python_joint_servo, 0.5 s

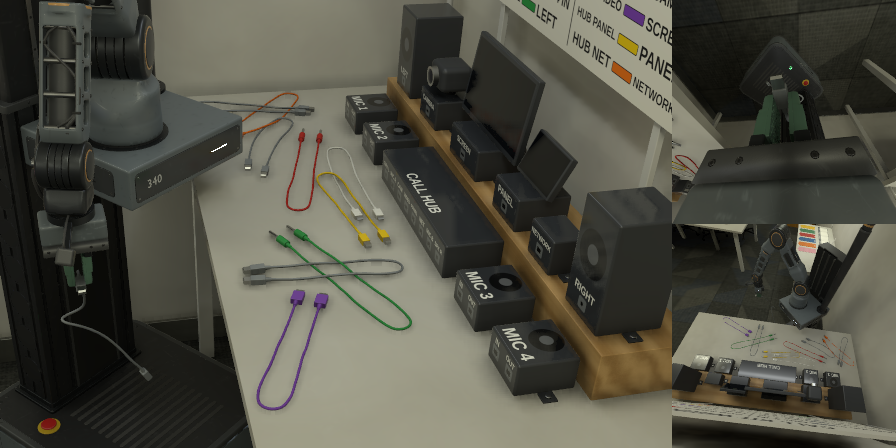R joints 56 31 125 0 24 -20, 262 -297 90, 0 0 -100, -58 -81 0, 14. Torso joints 541. Base. Camera 1224 -1036 889, -47 71 -51, 82 57 4
arm.servo_j([0.974, 0.548, 2.186, -0.003, 0.413, -0.349])
arm.gripper.move(0.014)
torso.move(0.541)
base.move(0.000, 0.000, 0.000)

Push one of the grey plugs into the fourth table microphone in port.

arm.servo_j([0.975, 0.547, 2.188, -0.003, 0.412, -0.350])
arm.gripper.move(0.000)
base.move(0.065, -0.006, -0.205)
